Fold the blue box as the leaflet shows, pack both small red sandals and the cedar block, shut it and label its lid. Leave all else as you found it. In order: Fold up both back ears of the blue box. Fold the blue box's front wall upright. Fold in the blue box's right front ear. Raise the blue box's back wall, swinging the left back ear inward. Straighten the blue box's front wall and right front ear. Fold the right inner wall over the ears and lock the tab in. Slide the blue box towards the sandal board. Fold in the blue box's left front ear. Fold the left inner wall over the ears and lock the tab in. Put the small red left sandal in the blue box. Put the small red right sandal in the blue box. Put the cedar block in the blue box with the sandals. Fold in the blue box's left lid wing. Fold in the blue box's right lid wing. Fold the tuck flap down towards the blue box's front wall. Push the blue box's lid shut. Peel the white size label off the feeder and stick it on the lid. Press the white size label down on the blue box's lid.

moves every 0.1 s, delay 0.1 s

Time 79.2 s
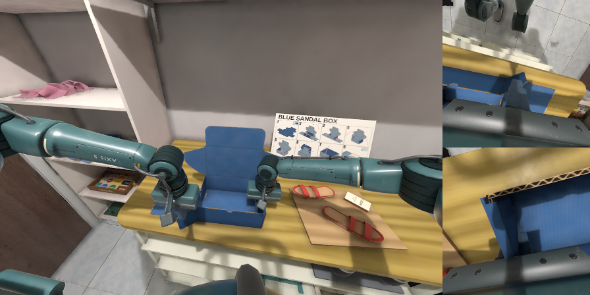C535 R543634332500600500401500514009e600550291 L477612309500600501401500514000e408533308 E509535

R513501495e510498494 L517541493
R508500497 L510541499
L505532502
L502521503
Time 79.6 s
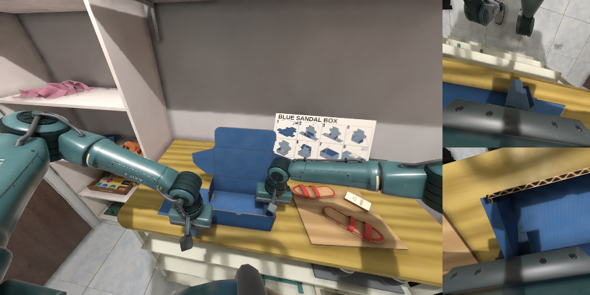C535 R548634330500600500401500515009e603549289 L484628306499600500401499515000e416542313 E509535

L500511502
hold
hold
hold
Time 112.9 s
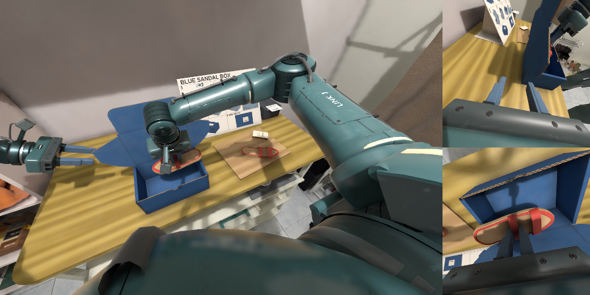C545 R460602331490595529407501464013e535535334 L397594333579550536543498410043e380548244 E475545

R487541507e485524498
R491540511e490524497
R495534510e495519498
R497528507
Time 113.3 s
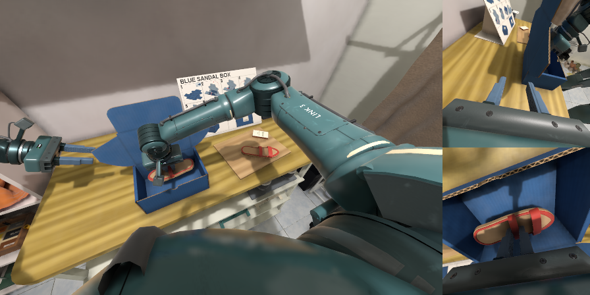C545 R455619334489595529407501464013e530544333 L397594333579550536543498410043e380549244 E475545

R499521504
R499512502
R500507500
R500504500500500500516
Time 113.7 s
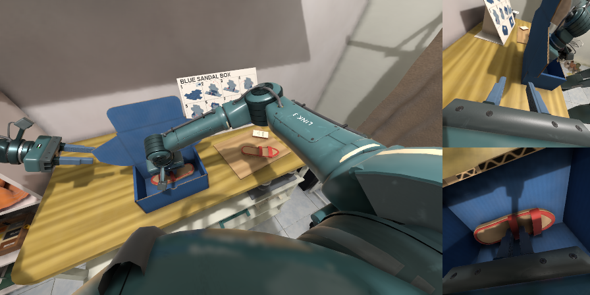C545 R454626336489595529407500464014e529547332 L397593333579550536543498410043e380548244 E475545

hold
hold
hold
hold
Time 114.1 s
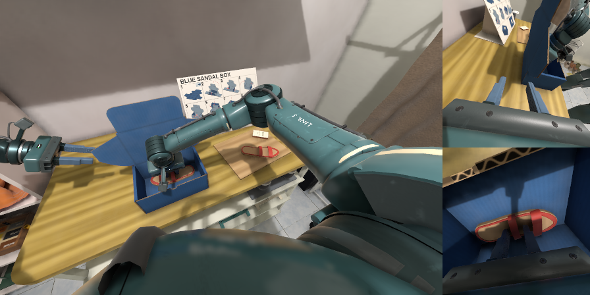C545 R454626335489595529407500464030e529548332 L397593333579550536543498410043e380548244 E475545

hold
R501492497
R504482495499499500500
R509468493497498499500
R515458492494498497500e517474506
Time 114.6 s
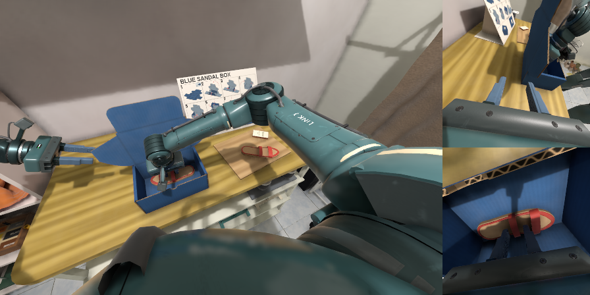C545 R455621334489595528407500463030e532544333 L397593333579550536543498410043e380548244 E475545

R522454494491497496500e523472505
R530457499490496495500
R540471508492496496500
R547483516495497497500
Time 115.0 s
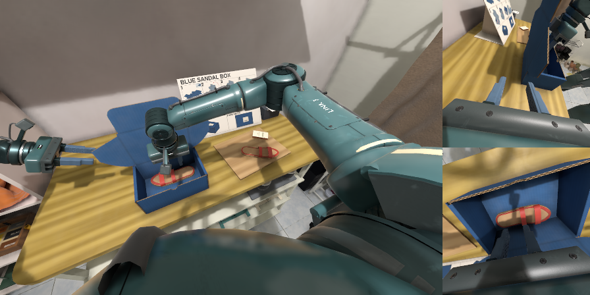C545 R465604333492598516409500458030e545535336 L397594333579550536543498410043e380549244 E475545

R553493523497499498500
R555498526e554498497
R556501526499501500500e553499493
R556501526499503500500e553498489
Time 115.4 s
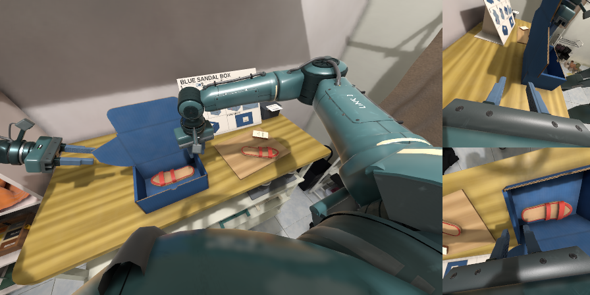C545 R487601342494599512410500457030e567534335 L397594333579550536543498410043e380548244 E475545

R556503526499507499500
R556505526498512499500
R556507525496516499500
R556507526495519499500
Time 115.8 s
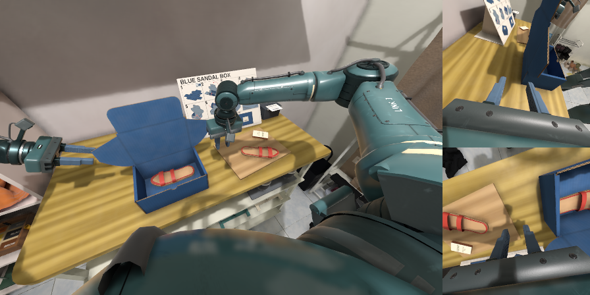C545 R510603353495599510405499468030e586536328 L397594333579550536543498410043e380548244 E475545

R556507526495520499500
R555507525495519499500e526502484
R553507524496518499500e521500486
R549506522496517499500
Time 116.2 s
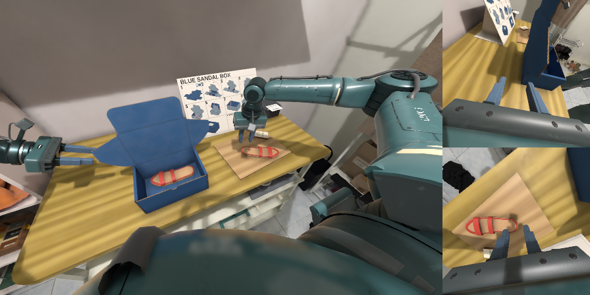C545 R533605363498600504400499496030e598537322 L397594333579550536543498410043e380548244 E475545

R537505516497513499500
R524504511498509499500
R511502506
R504500502
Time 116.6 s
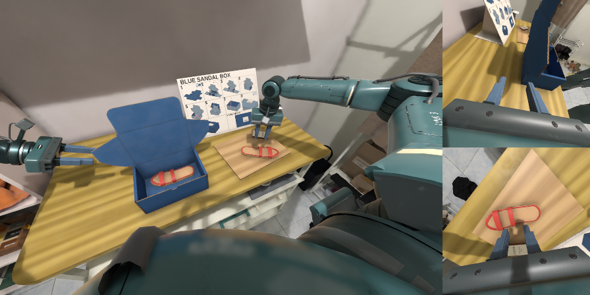C545 R547608370500600500401500513030e601538319 L397594333579550536543498410043e380548244 E475545

hold
hold
R500506499
R501513497
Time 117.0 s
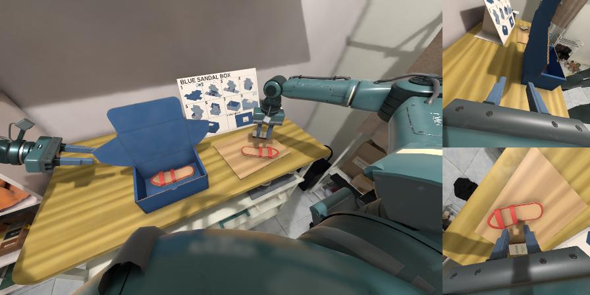C545 R547608370500600500401500513030e601539319 L397594333579550536543498410043e380548244 E475545

R504524496
R505531495
R504533496
R502529497
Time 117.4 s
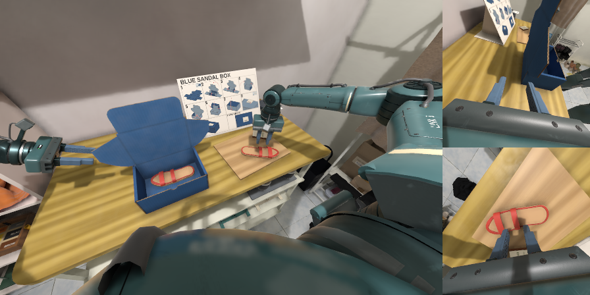C545 R549618368500600500401500513030e601542319 L397594333579550536543498410043e380548244 E475545

R500522499
R500514499
R500507500
R500502500500500500478
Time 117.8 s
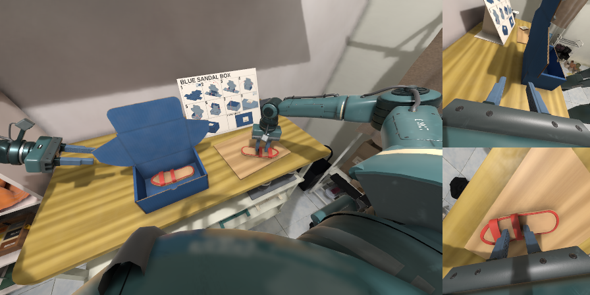C545 R549626367500600500401500513030e600544320 L397594333579550536543498410043e380548244 E475545

hold
hold
hold
hold
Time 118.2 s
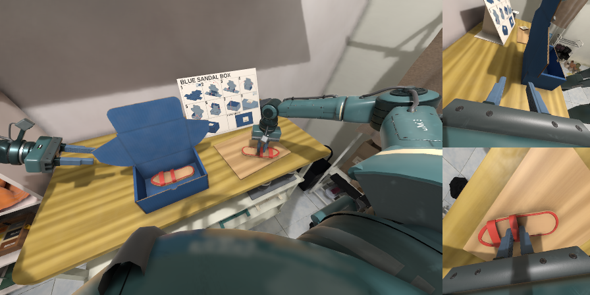C545 R549626367500600500401500513014e600544320 L397594333579550536543498410043e380548244 E475545

hold
R500499500
R500494500
R500488500e502493499
R500480500
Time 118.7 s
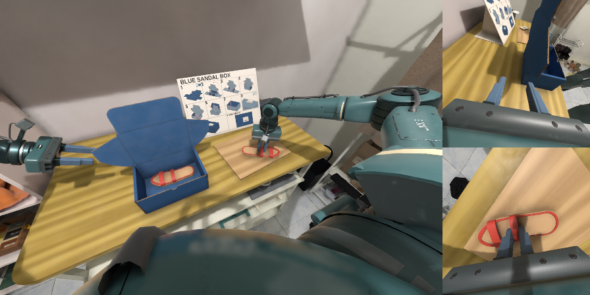C545 R549624367500600500401500513014e601543320 L397594333579550536543498410043e380548244 E475545

R500475500
R500478500
R500485500
R500493500
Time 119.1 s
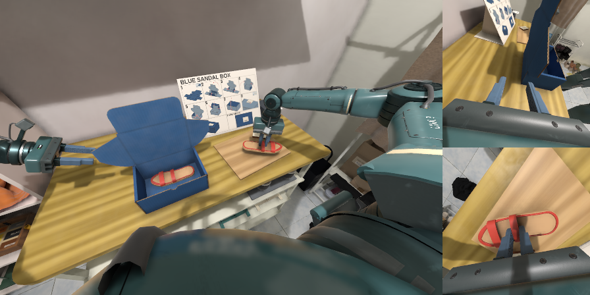C545 R549616367500600500401500513014e602541319 L397594333579550536543498410043e380549244 E475545

hold
hold
R494495497500497500500
R486488494500493500500
R474478489500486500500
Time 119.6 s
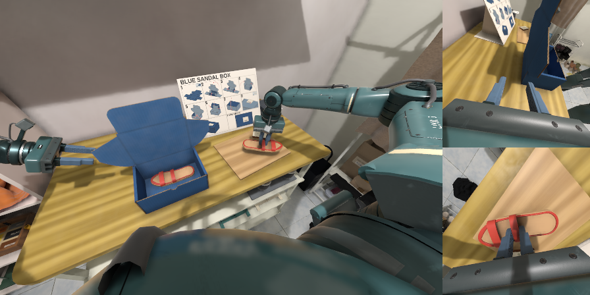C545 R547614367500600500400500510014e602540319 L397594333579550536543498410043e380548244 E475545

R465471484500481500500 L500500500
R458471480500480500500e483489512
R453476477500481500500e479488514
R449484474500484500500e472490517
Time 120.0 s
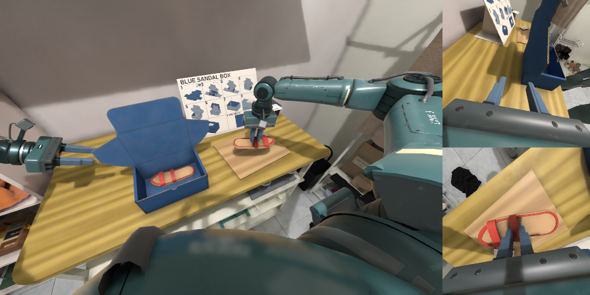C545 R533603360500600500401500484014e595536323 L397594333579550536543498410043e380549244 E475545

R448491472500486500500
R447495472499487500500
R446496471499488500500
R446497472500491500500e456495516
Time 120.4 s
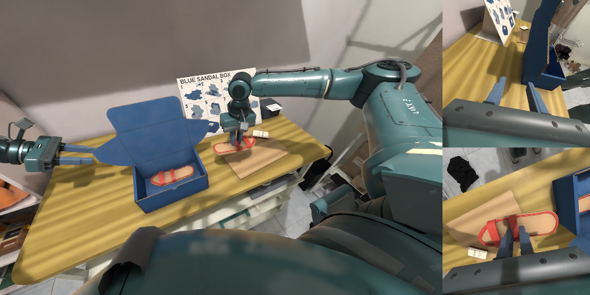C545 R511599348501600500407500464014e580534331 L397593333579550536543498410043e380548244 E475545

R446498472500494501500e454494513
R445499474500497501500
R445500474
R445501474
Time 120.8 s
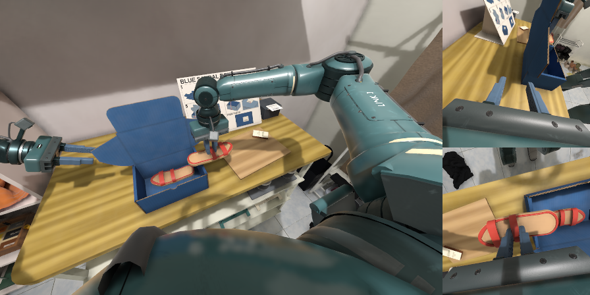C545 R489598337501600500410501457014e559532335 L397593333579550536543498410043e380548244 E475545

R446502474
R449505475e449503497
R454511477e453504494
R467525481e464511494
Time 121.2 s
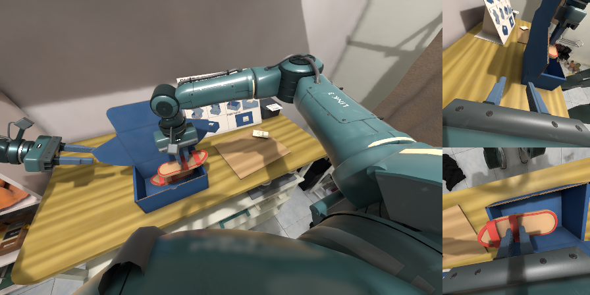C545 R467600326501600500410501457014e538534334 L397593333579550536543498410043e380548244 E475545

R481537486
R493542491
R499542493
R501537494
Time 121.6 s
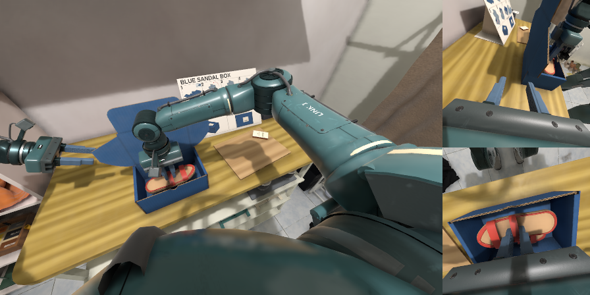C545 R459615321500600500410500457014e531543333 L397594333579550536543498410043e380548244 E475545

R501530496
R501521499
R501513500
R501506500e500499500
